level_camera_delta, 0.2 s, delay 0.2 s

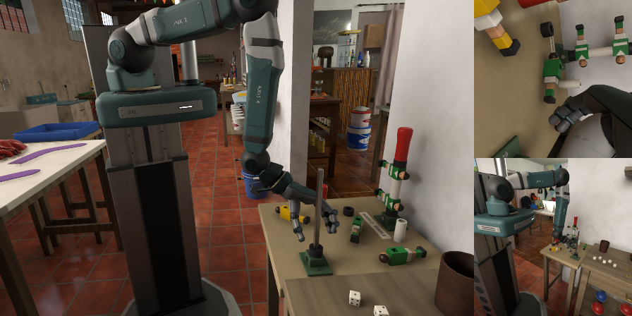R 181 406 574, 20 80 -56, 95 -1 32, 70, tips 15 4 124, 21 89 126, 4 89 125. Base. Camera 467, -1 33 94, 100 4 0

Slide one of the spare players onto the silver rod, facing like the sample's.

R541488549498479519500t500500500i500501500m500501500 B500500500
